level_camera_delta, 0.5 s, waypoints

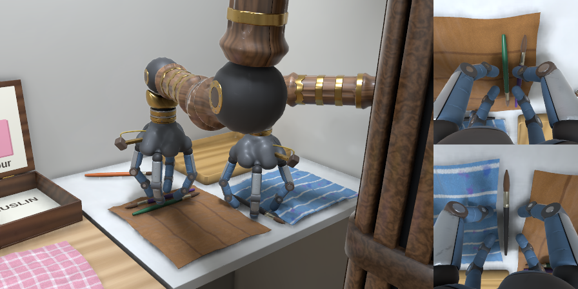R 108 498 1022, 0 100 0, -100 0 9, 72, tips 0 -46 179, 45 0 179, 0 45 179, -44 0 178. L -113 475 1021, 0 100 1, -99 0 13, 44, tips 0 32 178, 32 0 179, 0 -32 179, -32 0 179. Camera 516, 1 32 95, 100 -3 0

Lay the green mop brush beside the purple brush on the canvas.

R500501500500500500501t500501500i500500500m500501500r497501501 L466447548500469501499t500499499i500500500m500500500r500500501
